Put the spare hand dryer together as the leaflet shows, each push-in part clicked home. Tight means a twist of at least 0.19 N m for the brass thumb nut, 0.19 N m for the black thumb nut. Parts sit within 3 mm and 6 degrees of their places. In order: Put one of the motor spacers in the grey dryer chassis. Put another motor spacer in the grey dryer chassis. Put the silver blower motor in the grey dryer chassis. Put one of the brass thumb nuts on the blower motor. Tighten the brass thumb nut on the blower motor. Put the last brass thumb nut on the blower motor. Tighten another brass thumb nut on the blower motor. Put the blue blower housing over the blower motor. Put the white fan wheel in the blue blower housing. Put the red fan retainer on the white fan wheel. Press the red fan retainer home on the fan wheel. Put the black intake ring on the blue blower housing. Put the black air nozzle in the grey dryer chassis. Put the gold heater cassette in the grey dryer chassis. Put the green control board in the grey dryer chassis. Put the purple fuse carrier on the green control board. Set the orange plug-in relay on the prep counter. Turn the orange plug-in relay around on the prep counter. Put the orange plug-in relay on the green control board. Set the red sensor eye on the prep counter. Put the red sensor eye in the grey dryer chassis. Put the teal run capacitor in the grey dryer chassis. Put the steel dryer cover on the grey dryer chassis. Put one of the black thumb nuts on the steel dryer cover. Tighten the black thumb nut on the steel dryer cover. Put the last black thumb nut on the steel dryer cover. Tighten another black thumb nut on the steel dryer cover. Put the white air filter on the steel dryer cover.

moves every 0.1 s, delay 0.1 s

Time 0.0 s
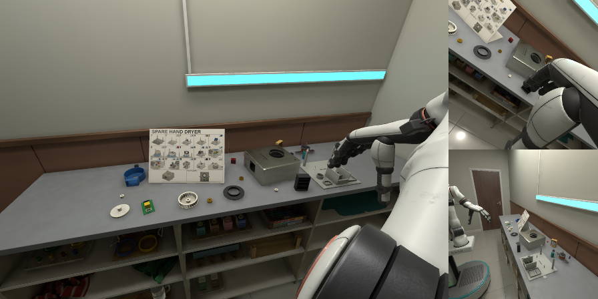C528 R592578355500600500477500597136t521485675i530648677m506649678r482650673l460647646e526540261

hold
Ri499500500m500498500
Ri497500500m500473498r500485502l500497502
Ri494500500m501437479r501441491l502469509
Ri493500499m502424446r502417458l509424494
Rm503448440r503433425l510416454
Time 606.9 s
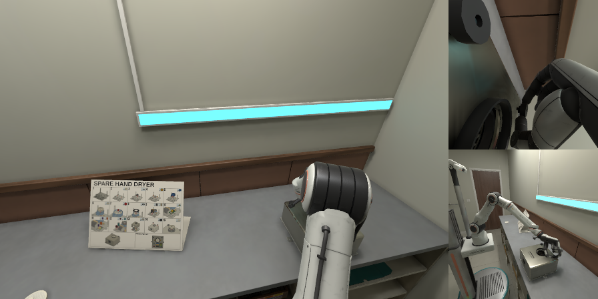C528 R630662426577564497509494599016t523539655i525590657m509563595r486559585l469557577e550559316

Rt501501500m500500507r500499506
R499497499r500500503l501500502
R499491499m500500502r500500502l501500502
R500485499r500500502l501500502
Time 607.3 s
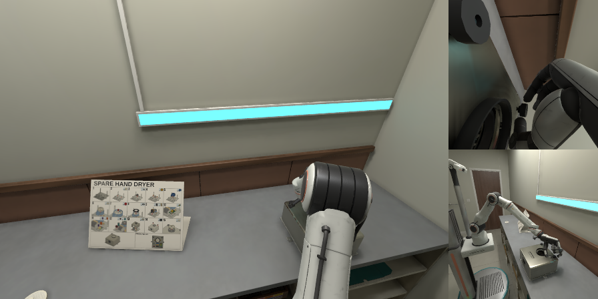C528 R629662426577564497509494599020t524538654i524595656m509562604r486557592l469557581e550559315

R500482499m500500501
R500483499l500499502
R499488499
Rl501499501
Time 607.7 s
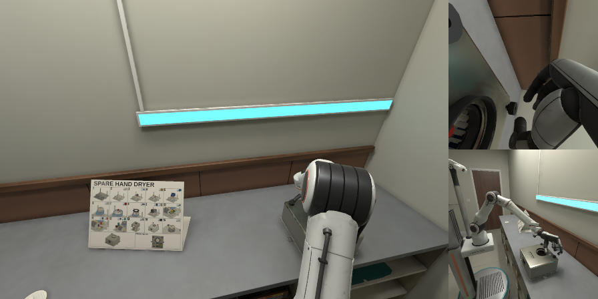C528 R630655426577564497509494599019t524538654i524595656m509562605r486557594l469556584e549556313

hold
hold
R500499499
Rt500496506i500506508m500500506
Rt500483517i501522519m498507532
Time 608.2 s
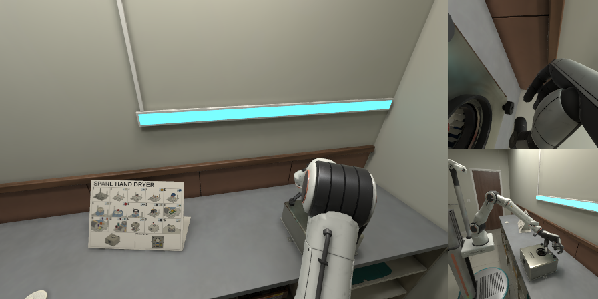C528 R629654426577564497509494599019t524538654i524595656m509562605r486557594l470556584e549556313

Rt500462521i504539520m498539561
Rt499458513i505538510m500575560
Rt498467503i504525501m502569534
Ri506511499m502546508
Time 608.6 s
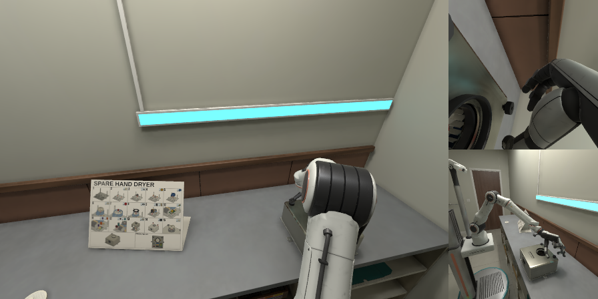C528 R630655427577564497509494599097t523501677i527636679m507602670r486557594l470556584e549557313

Rt499493499i505505499m501519500
Rm500509500
hold
hold
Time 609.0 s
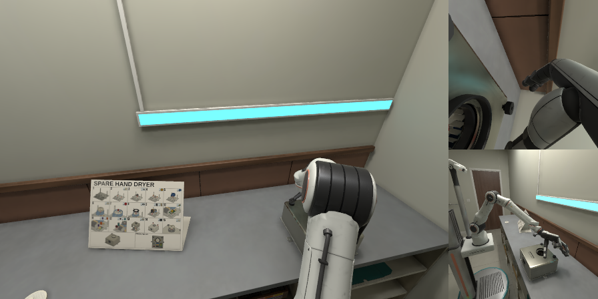C528 R630654427577564497509494599136t522484675i533648677m509648678r486557594l470556584e549557313

R500494499501500502500t500507502i500498501m500498500
R500489498501500504500t500513502i500492501m500493500
R500489498500500506500t500516501i500488501m500488500
R500493498500500508500t500511500i500489500m500488500
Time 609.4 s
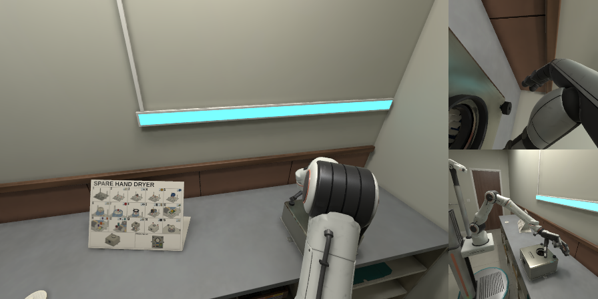C528 R629652426575567498509493599126t522495677i533641679m509644678r486557594l470556584e549555311

R500495499501500508500t500509500i500491500m500488500
R500496499501500508500t500511500i500491500m500488500
R500497499501500507500t500512500i500491500m500488500
R500498499501500506500t500510500i500491500m500488500
